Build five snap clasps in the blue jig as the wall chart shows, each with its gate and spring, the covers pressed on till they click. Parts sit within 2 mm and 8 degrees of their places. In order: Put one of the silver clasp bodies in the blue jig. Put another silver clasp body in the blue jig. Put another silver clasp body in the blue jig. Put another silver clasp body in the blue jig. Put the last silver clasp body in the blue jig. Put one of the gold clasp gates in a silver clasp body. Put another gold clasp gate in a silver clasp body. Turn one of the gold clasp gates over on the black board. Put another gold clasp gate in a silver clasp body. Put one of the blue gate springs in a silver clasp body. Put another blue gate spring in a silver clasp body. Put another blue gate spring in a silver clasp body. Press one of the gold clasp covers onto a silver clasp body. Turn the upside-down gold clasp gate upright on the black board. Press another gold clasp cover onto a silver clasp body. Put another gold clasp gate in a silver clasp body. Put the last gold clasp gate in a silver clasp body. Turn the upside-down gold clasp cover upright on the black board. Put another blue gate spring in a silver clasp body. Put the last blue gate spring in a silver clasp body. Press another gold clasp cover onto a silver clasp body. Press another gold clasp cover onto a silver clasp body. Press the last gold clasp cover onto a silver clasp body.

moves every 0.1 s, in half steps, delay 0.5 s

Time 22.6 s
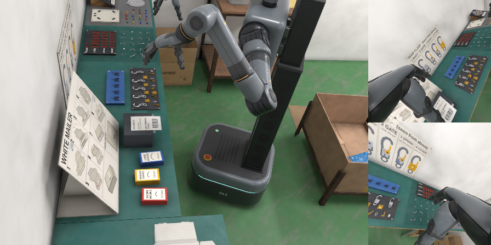C543 R501688626501600500404500529096t517487622i529606624m506607625r482607621e554650703 L502672511499600501596501470096t517513622i529394623m506393625r482393621e586687487

hold
B500500504
B502500516
B504500532
R499500497 L501500496 B505500548
R499500496 B506500559
B507500567
L503500499 B508501572
R500500500 B508501573
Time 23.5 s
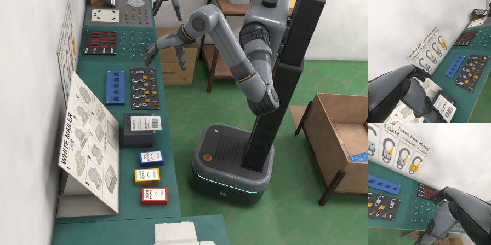C543 R500688623500600500403500526096t517487622i529606624m506607625r482607621e552650703 L504672509499600500596501473096t517513622i529394623m506393625r482393621e587687486

B508501570
B507500563
B506500553
B504500540
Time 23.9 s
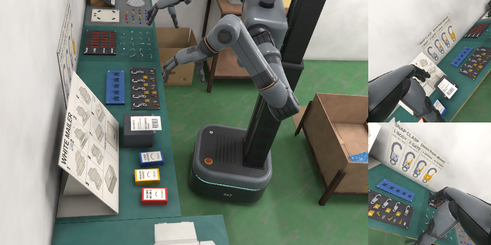C543 R497688602501600500400500508096t517487622i529606624m506607625r482607621e535650691 L521672490499600500600501491096t517513622i529394623m506393625r482393621e605687483

L499498504 B503500525
L497498503 B501500510
R499500504 L495500503
hold
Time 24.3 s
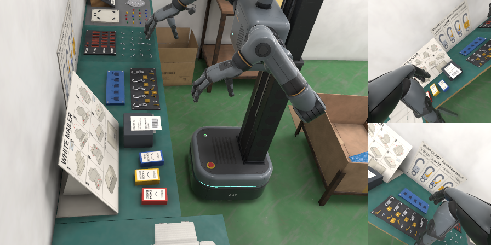C543 R497688578500600501401501488096t517487622i529606624m506607625r482607621e516650672 L543672473499600500599501511096t517513622i529394623m506393625r482393621e628687484

hold
hold
R500500500
hold
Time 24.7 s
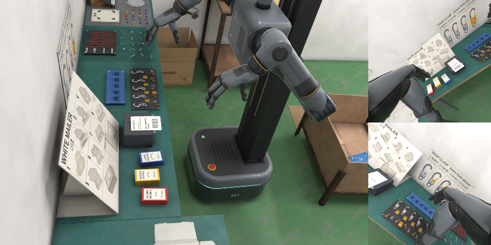C543 R498688571500600501402500482096t517487622i529606624m506607625r482607621e510650663 L551672469499600500598501517096t517513622i529394623m506393625r482393621e637687486

hold
Rm500499500
Rm500485500r501492501
Rm500453486r503463497
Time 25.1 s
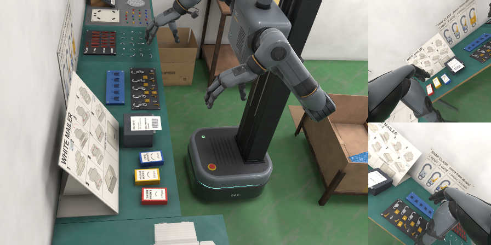C543 R498688571500600500402500482096t517487622i529606624m506607625r482607621e510650664 L551672469499600500599501517096t517513622i529394623m506393625r482393621e637687486

Ri500499500m500444466r505438472
Rm500456454r504445451
Rm500481464r502471454
Rr500493474
Rm500499494
Rr500500495
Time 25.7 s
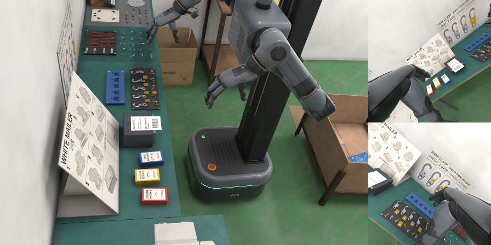C543 R498688571500600500402500482093t517487622i529606624m506588623r483595622e510650664 L551672469499600500599501517096t517513622i529394623m506393625r482393621e637687486

Rr500501496 Lm500501500
Lm500515500r501508501
Lm500547486r503537497
Li500501500m500556466r505562472
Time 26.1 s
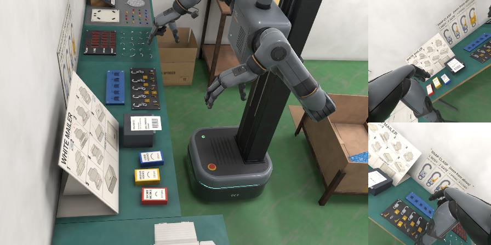C543 R498688571500600500402500482071t517487622i529605624m506544577r487540572e510650664 L551672469499600500599501517096t517513622i529394623m506393625r482393621e637687486

Lm500544454r504556453
Lm500519464r502529451
hold
Lm500501494r500500490
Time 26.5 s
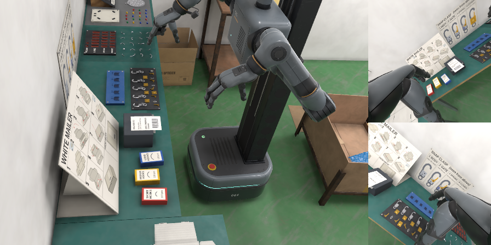C543 R498688571500600500402500482071t517487622i529605624m506544575r487540567e510650664 L551672469499600500599501517096t517513622i529394623m506396625r482395621e637687486

Lr500500496
Lr500500498
R504502499499500497500
R510506497496500492500
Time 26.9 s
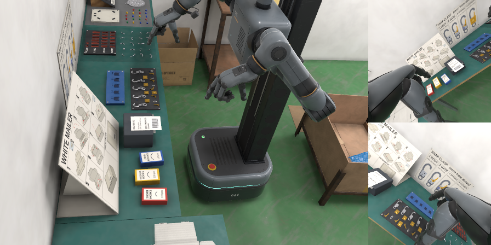C543 R498688571500600500402500482071t517487622i529605624m506544575r487541567e510650664 L551672469499600500599501517071t517513622i529395624m506455581r487460579e637687486

R516510495494502487500e499504504
R523512493489504482500e500502506
R532514492487504477500e499506508
R539514490484506471500e499510510
R545512486482508464500e499510510
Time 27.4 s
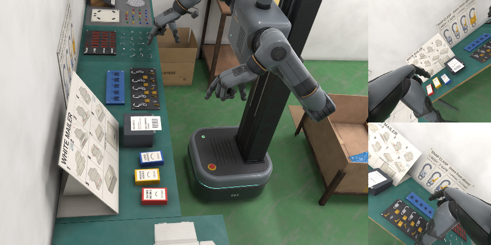C543 R498688571501600500402501482071t517487622i529605624m506544575r487541567e510650664 L551672469499600500599501517071t517513622i529395624m506456575r487460567e637687486

R552510484480510459500e498514512
R558506484478514452500e497520514
R563500483478518446500e498518518
R561490483478522442500e499516521
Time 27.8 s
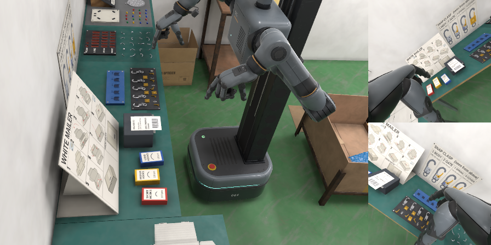C543 R504691569514599493402513484071t517487622i529605624m506544575r487541567e510652665 L551672469499600500599501517071t517513622i529395624m506456575r487460567e637687486

R560478480478528435500e499520521
R558466478478532427500e499524521
R550452477480536421500e501522523
R537442477482540416500e501526522
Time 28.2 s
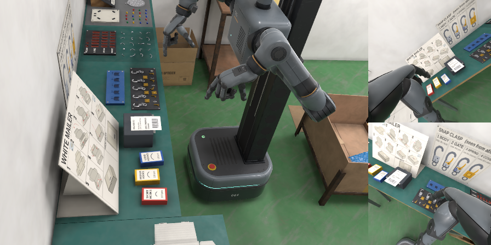C543 R516692565541588477409539487071t517487622i529605624m506544575r487541567e509654668 L551672469499600500599501517071t517513622i529395624m506456575r487460567e637687486

R520434477486544411500e502528526
R499428477490548406500e502530524
R478424478494550401500e504528527
R456426481497550396500e505528523
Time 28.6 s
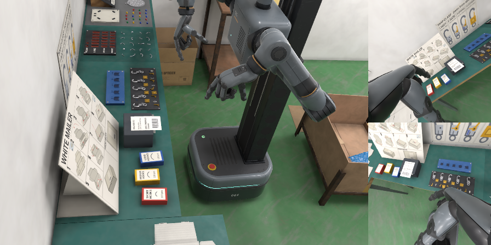C543 R530687560568556453434575494071t517487622i529605624m506544575r487541567e509658672 L551672469499600500599501517071t517513622i529395624m506456575r487460567e637687486

R438432483501548392500e505528523
R426440481504544389500e502530518
R420448479506538388500e499528508
R419460477508530389500e499524497
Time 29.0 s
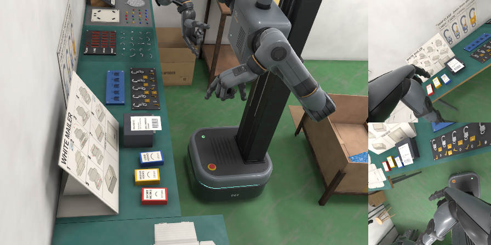C543 R535671554567503426493600497071t517487622i529605624m506544575r487541567e510663677 L551672469499600500599501517071t517513622i529395624m506456575r487460567e637687486

R418472474510526389500e497522490 Le500502500
R419488472512522390500e494526485
R420500473514520391500e494520485
R424514476516526402500e496510492
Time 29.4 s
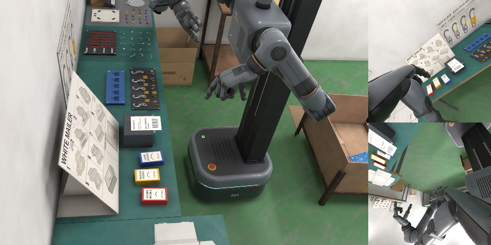C543 R521654549523466409564576488071t517487622i529605624m506544575r487541567e510668681 L551672469499600500599501517071t517513622i529395624m506456575r487460567e637687486

R437520485522534427500e499498504
R456520498529540457500e504486514
R468520513534540480500
R470528526537538483500
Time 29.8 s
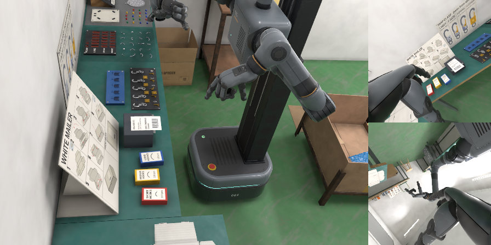C543 R502648543478475406597507475071t517487622i529605624m506544575r487541567e510672679 L551672469499600500599501517071t517513622i529395624m506456575r487460567e637687486

R461540533537536472500e506488519
R457558538536534457500e504496512
R460576543536534443500e503500505
R469584547534532436500e501504503
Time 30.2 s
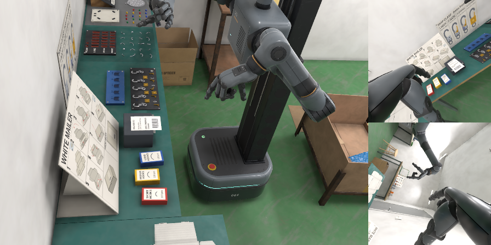C543 R487653540451509413578462451071t517487622i529605624m506544575r487541567e510671679 L550672469499600500599501517071t517513622i529395624m506456575r487460567e637687486

R483584549533530435500e501512504
R497578554532528437500e502510507
R507570553530524443500e501506503
R510560552529518451500e500508500
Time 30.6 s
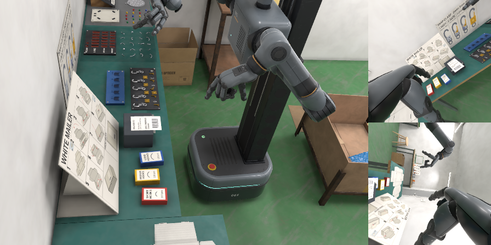C543 R479664547437543435554465424071t517487622i529605624m506544575r487541567e511668683 L551672469499600500599501517071t517513622i529395624m506456575r487460567e637687486

R512550551527516458500e501508503 Le504496501
R514542547525514464500e501504503
R512534544522510472500e501506503
R510522539520506477500e499504502
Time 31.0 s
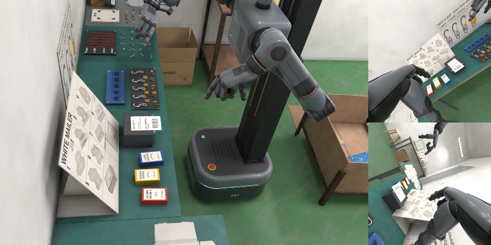C543 R475683559457582463518468407071t517487622i529605624m506544575r487541567e511671684 L551672469499600500599501517071t517513622i529395624m506456575r487460567e636687486

R507520534517506482500e501504503
R506514525513504486500e501504504
R506510519510504491500
R505504510506502496500
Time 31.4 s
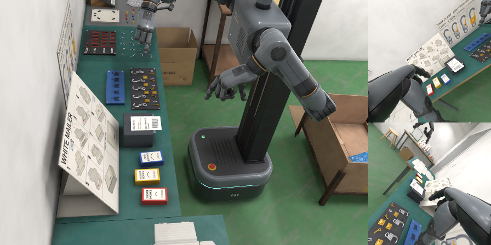C543 R479696571484598485498484401071t517487622i529605624m506544575r487541567e512673685 L551672469499600500599501517071t517513622i529395624m506456575r487460567e637687486

R501502504503500499500
hold
hold
hold
